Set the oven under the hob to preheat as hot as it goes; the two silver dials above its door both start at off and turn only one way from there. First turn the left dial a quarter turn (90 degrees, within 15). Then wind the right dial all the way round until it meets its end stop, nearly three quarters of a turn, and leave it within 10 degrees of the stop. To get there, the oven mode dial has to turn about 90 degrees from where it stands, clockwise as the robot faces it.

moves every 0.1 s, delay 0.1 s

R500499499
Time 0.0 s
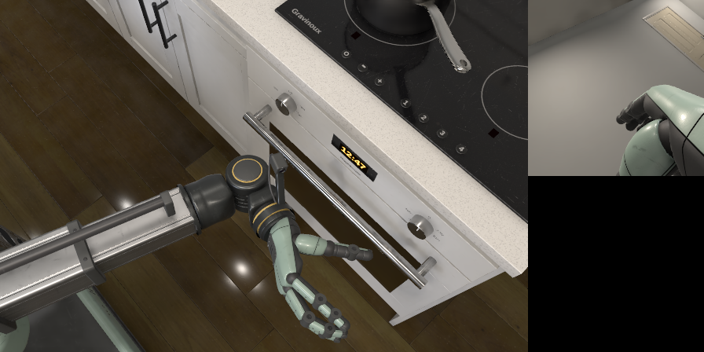C566 R529663281591497459461467414096t515488623i521606624m504606625r487607622e471674313

R499501499497499501500t500503501i500497501m500496500r500496500
R499503500492498502500t500507501i500493501m500493500r500493500
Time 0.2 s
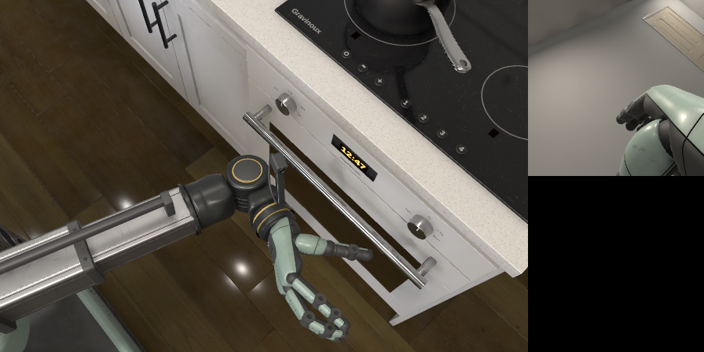C566 R529663281592497460461466414096t515490624i521604625m504604625r488604622e471674313

R497506502483496503500t500510501i500490501m500490500r500490500
R495508505474494505500t500511500i500490500m500490500r500490500
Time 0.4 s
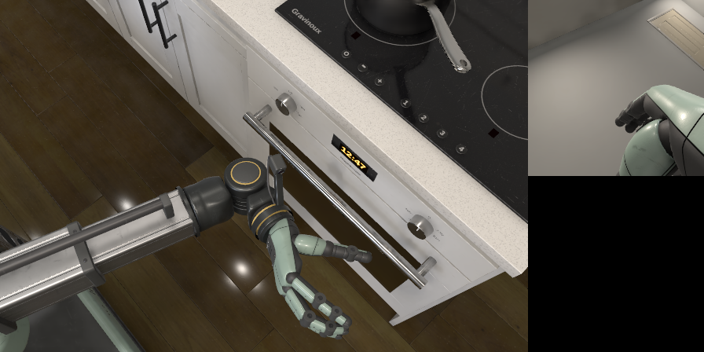C566 R529664282592495461463460416088t515495624i521598626m504599625r488599622e470677311

R493510510466492507500t500510500i500491500m500489500r500490500
R491511515459491508500t500510500i500490500m500489500r500490500
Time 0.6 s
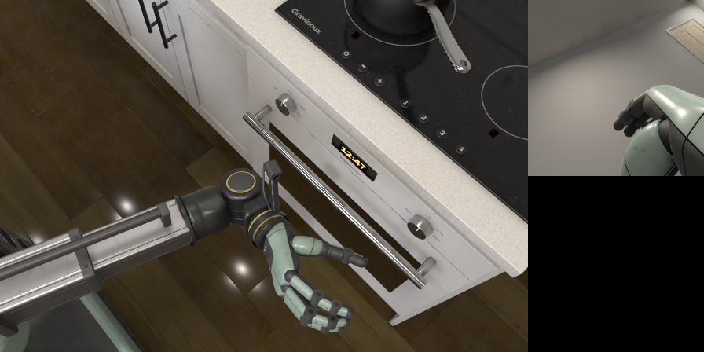C566 R528665284594491468469440426072t515503624i521590626m504590625r488591622e467683308

R488512521454491508500t500506500i500496500m500495500r500495500
R486511526451491508500t500505500i500496500m500495500r500495500
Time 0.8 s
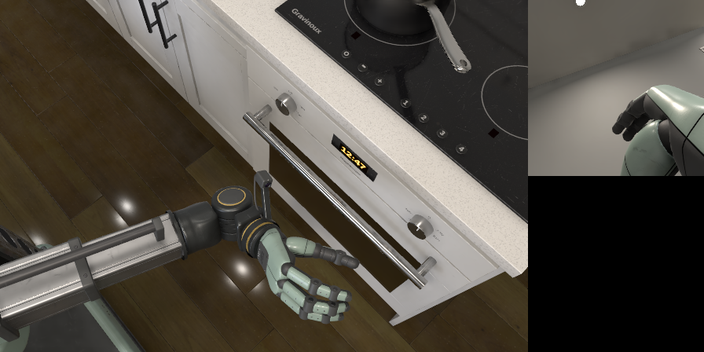C566 R526667288596488475475422443064t515508624i521586626m504586625r488587622e463690304

R484510530450491507500t500504500i500499500m500499500
R483509533450491506500t500513500i500493500m500496500
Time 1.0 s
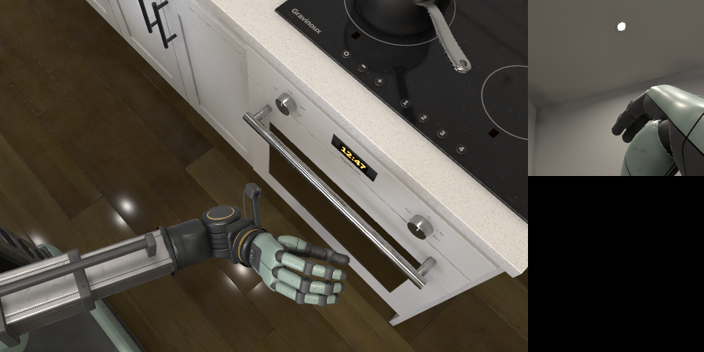C566 R524668292597486481480411460061t515509624i521585626m504585625r488585622e458695299

R481509536450492504500t500501500i500498500m500498500
R480510537450493503500t500506500i500496500m500496500
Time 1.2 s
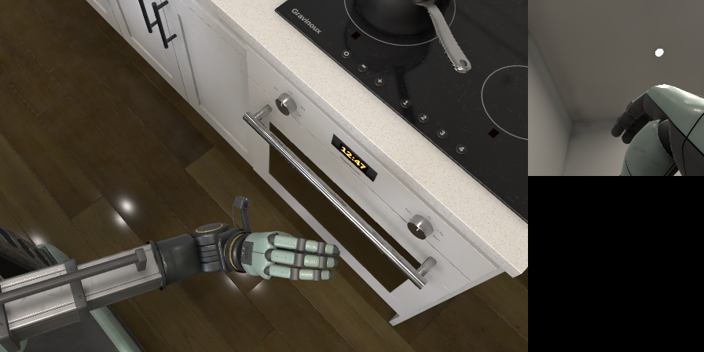C566 R521670298598485490484402485052t515516625i521582626m504583625r488584622e454697294

R479510539449493501500t500495500i500501500m500501500
R478510539449494499500m500501500
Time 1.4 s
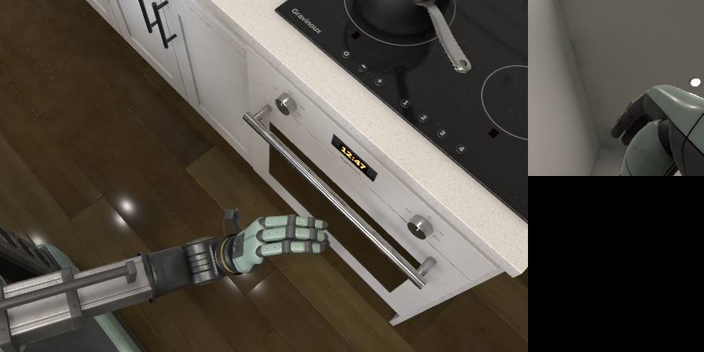C566 R517672306599484500484403520054t515514625i521582626m504583625r488584622e450698290

R477510539449494496500t500495500i500502500
R477511539450494494500
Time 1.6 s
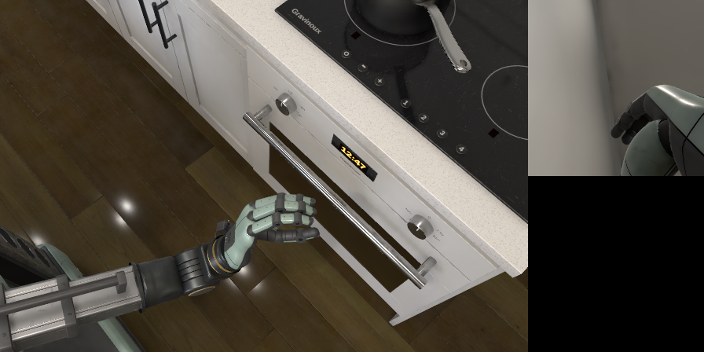C566 R513674313598482508481413546057t515511625i521583626m504583625r488584622e447697286

R477512538450494493500
R478514536450494492500
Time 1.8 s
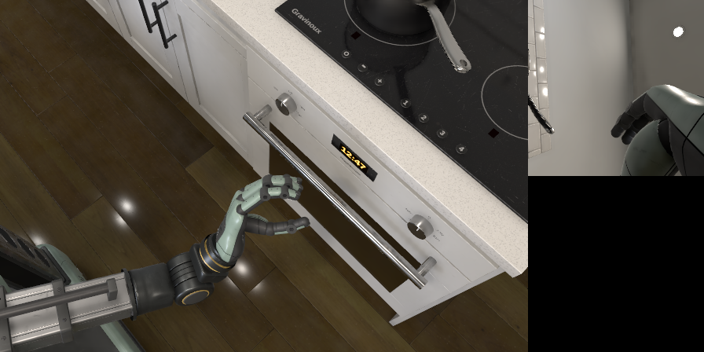C566 R511675318597481514477425562058t515511625i521583626m504583625r488584622e445695283

R479516535450494490500
R481518534450494488500
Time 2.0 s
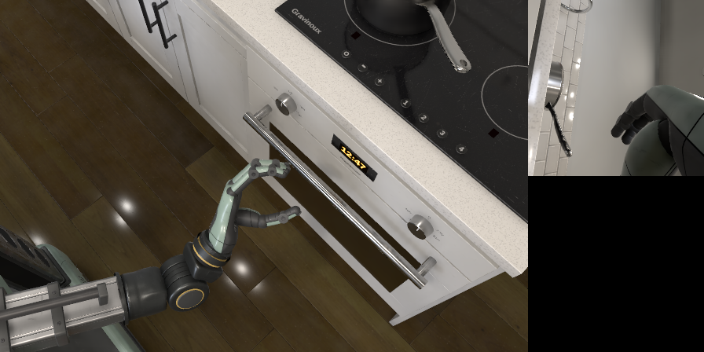C566 R506679326595481524470453583058t515510625i521583626m504583625r488584622e443692282

R483519532451494487500
R485521531451494486500
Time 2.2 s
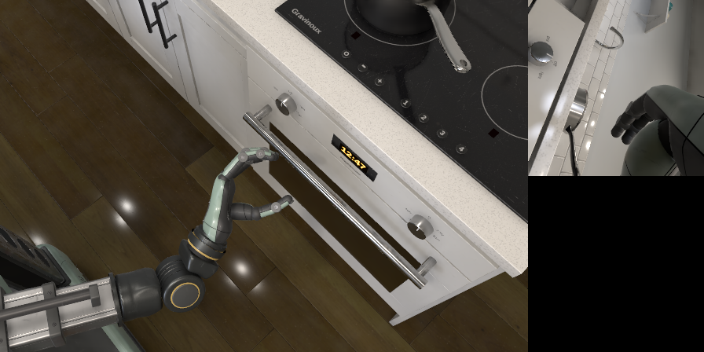C566 R504682331594481530466473590058t515510625i521583626m504583625r488584622e442688282

R487522530452494485500
R489523529452494484500
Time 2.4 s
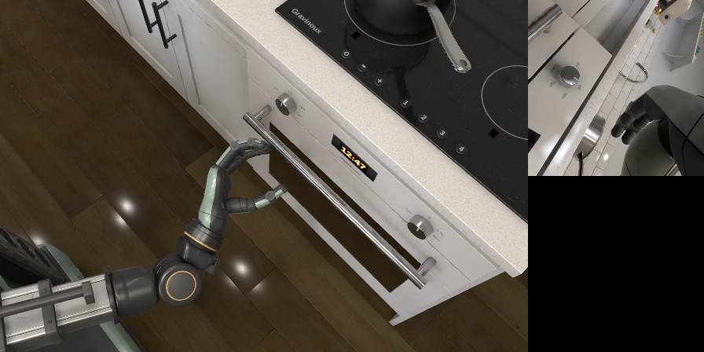C566 R501686338590483540461508592058t515510625i521583626m504583625r488584622e442684283

R491523529453494483500
R493523529453494481500
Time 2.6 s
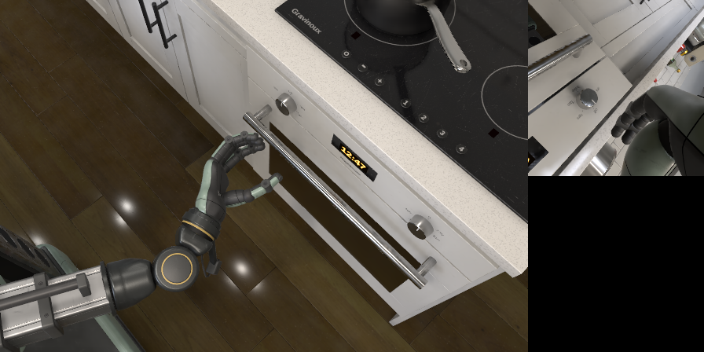C566 R499689341588485545460529587058t515510625i521583626m504583625r488584622e442681286

R494523531454493480500
R496521534454493478500
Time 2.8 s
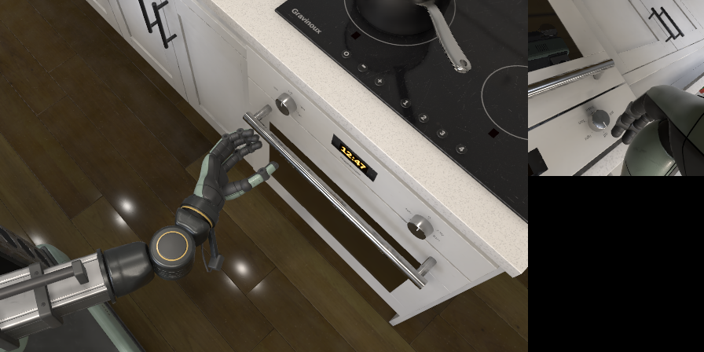C566 R498694347585487552462555575058t515510625i521583626m504583625r488584622e442678291

R496518536458493477500
R496514537462493477500
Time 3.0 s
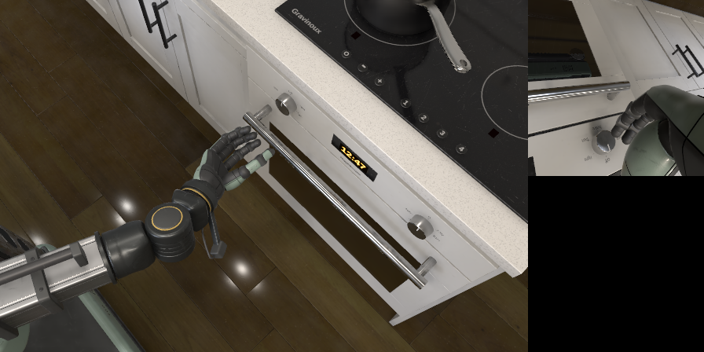C566 R497697353581490558468576557058t515510625i521583626m504583625r488584622e441675298

R496510535469494480500
R495506531475495483500
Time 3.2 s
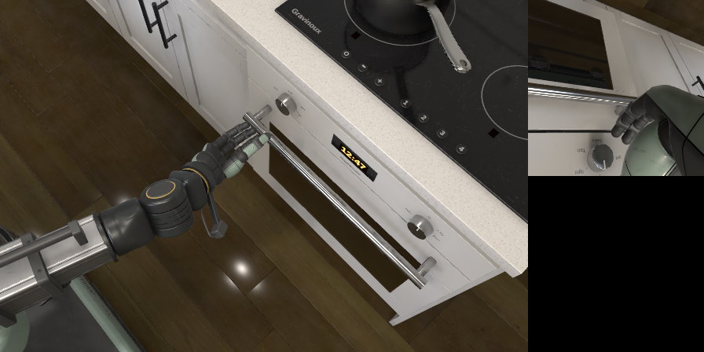C566 R496700359577492563477589540058t515510625i521583626m504583625r488584622e440674306

R496503523483496488500
R497501516489497492500
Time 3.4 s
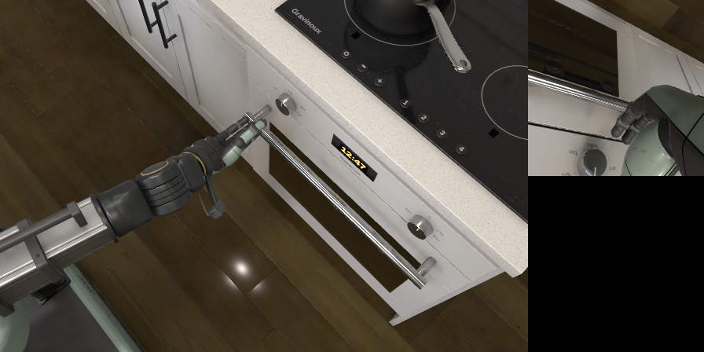C566 R495701365575493566485595527058t515510625i521583626m504583625r488584622e439674311

R498500509494498495500
hold
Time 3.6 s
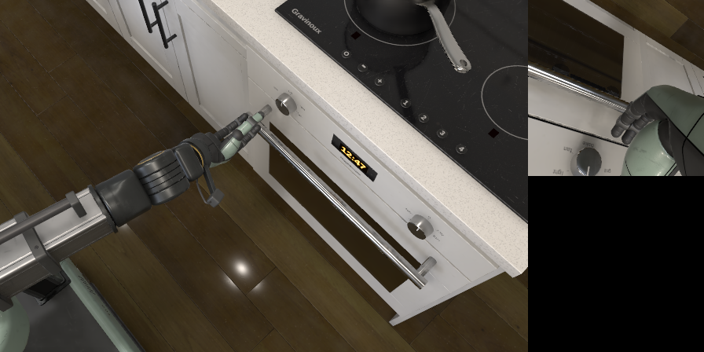C566 R495701366574493567487596525058t515510625i521583626m504583625r488584622e439674313

hold
hold
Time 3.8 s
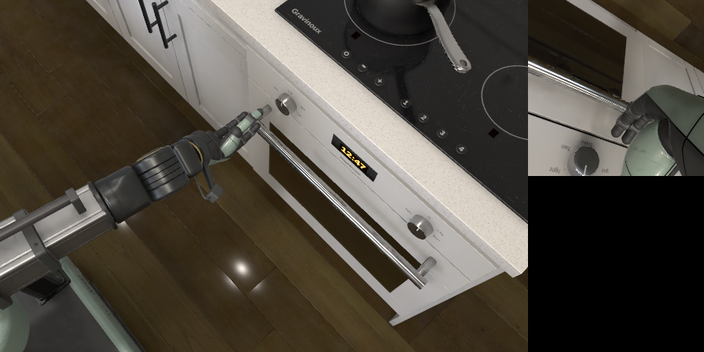C566 R495701367574493567488596524058t515510625i521583626m504583625r488584622e438674314

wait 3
R500498497
hold
hold
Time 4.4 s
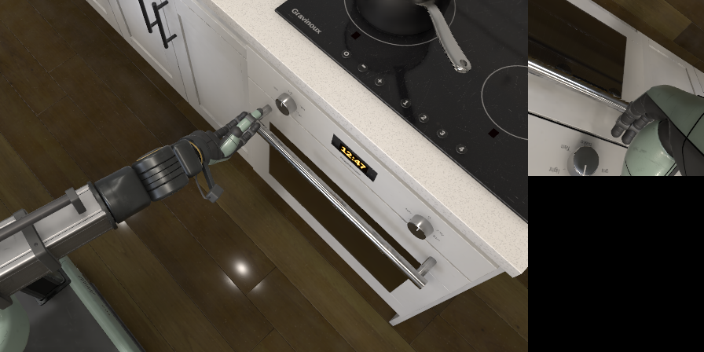C566 R495701367574493567488596524058t515510625i521583626m504583625r488584622e438674314

hold
R502500500
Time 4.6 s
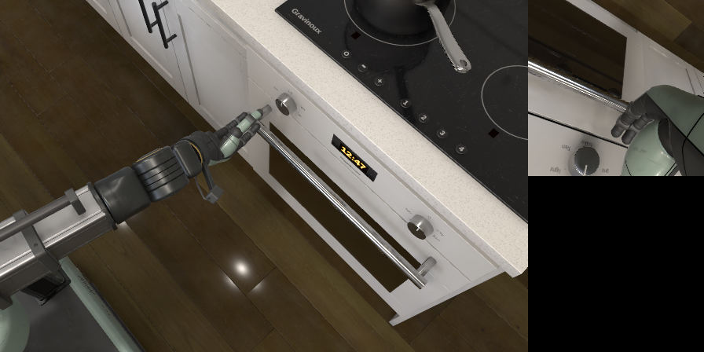C566 R495701366574493567488596524058t515510625i521583626m504583625r488584622e438674314

R510502504
R519505510
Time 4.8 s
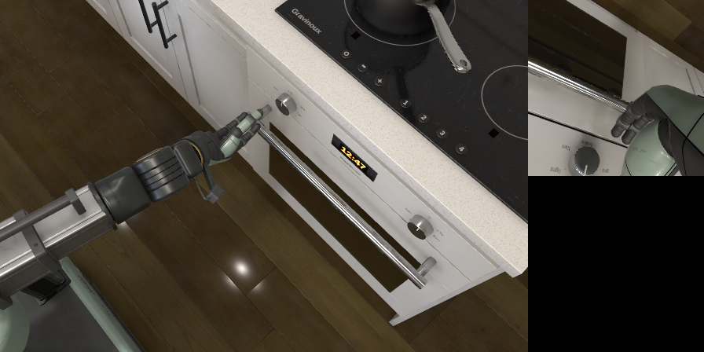C566 R496701367574493567488596524058t515510625i521583626m504583625r488584622e439674314

R527506515
R530506519t500502500i500499500m500498500r500498500
